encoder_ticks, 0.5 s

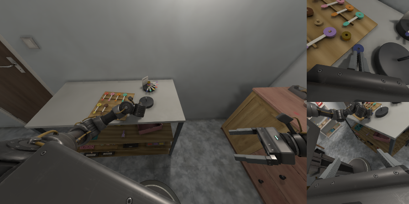R joints 52 65 -39 131 -62 28 -96, 381 -203 247, -6 83 -56, 97 -9 -24, 110. L joints 29 32 -37 101 -46 -99 -56, 573 368 16, 51 57 -65, 74 -67 0, 8. Torso joints 752. Camera 126 29 630, 65 25 -72, 36 -93 0
2642,2784,1608,3536,1341,2362,961,110,2376,2417,1623,3199,1521,917,1408,8,752

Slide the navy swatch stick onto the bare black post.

2642,2784,1608,3536,1341,2362,961,110,2351,2373,1731,3250,1526,861,1296,6,752
